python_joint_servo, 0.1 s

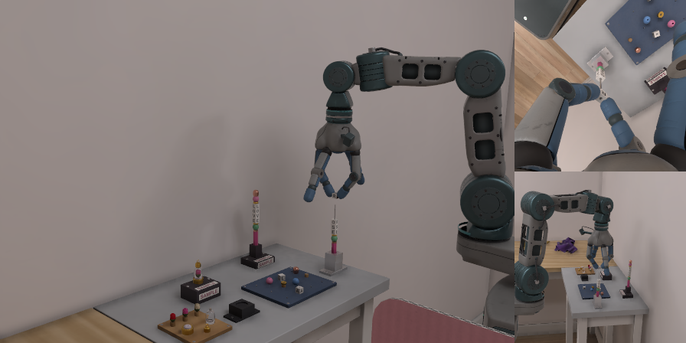R joints 13 -30 1 99 0 80 21, 535 58 197, 0 0 -100, 100 -7 0, 8, tips 0 -14 158, 112 0 148, 0 14 158, -112 0 148. Torso joints 519. Camera -74 1249 521, 56 -80 -21, -82 -57 1
arm.servo_j([0.227, -0.521, 0.012, 1.734, -0.005, 1.396, 0.373])
arm.gripper.move(0.008)
arm.move_thumb(0.000, -0.014, 0.158)
arm.move_index(0.112, 0.000, 0.148)
arm.move_middle(0.000, 0.014, 0.158)
arm.move_ring(-0.112, 0.000, 0.148)
torso.move(0.519)

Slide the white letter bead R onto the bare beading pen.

arm.servo_j([0.229, -0.525, 0.016, 1.765, -0.004, 1.359, 0.375])
arm.gripper.move(0.000)
arm.move_thumb(0.000, -0.010, 0.156)
arm.move_middle(0.000, 0.008, 0.156)
